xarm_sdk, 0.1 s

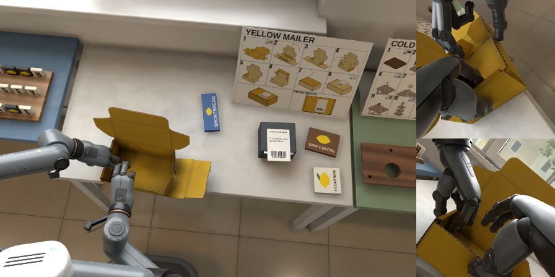R 408 52 85, 53 4 -85, 84 5 53, 60, tips 17 8 124, 27 85 124, 6 85 124, -13 40 67. L 464 133 43, 16 -3 -99, 1 100 -3, 7, tips 16 -45 123, 25 -67 125, 6 -69 124, -14 -42 53. Base. Camera 88 -239 1298, 37 3 -93, 10 -99 1
right.set_servo_cartesian([407.8, 52.1, 84.8, 147.8, -0.4, 93.7])
right.set_gripper_position(530)
right.move_thumb(17.1, 8.4, 123.5)
right.move_index(27.0, 84.6, 124.3)
right.move_middle(5.6, 84.9, 124.4)
right.move_ring(-13.1, 40.3, 66.6)
left.set_servo_cartesian([463.8, 132.9, 43.0, -178.2, 9.1, 179.7])
left.set_gripper_position(61)
left.move_thumb(16.3, -44.5, 122.5)
left.move_index(25.3, -66.7, 124.5)
left.move_middle(5.6, -69.2, 123.9)
left.move_ring(-13.5, -41.6, 53.2)
base.move(0.0, 0.0, 0.0)

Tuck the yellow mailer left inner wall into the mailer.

right.set_servo_cartesian([416.8, 52.1, 82.7, 148.1, -0.5, 93.8])
right.move_thumb(17.2, 8.4, 123.5)
right.move_index(26.9, 84.8, 124.3)
right.move_middle(5.6, 84.7, 124.3)
right.move_ring(-13.1, 40.3, 66.5)
left.set_servo_cartesian([458.7, 137.0, 21.8, -179.8, 5.8, 179.5])
left.set_gripper_position(0)
left.move_thumb(18.3, -51.1, 120.3)
left.move_index(25.2, -61.1, 123.3)
left.move_middle(5.6, -67.2, 123.2)
left.move_ring(-13.6, -43.1, 56.7)
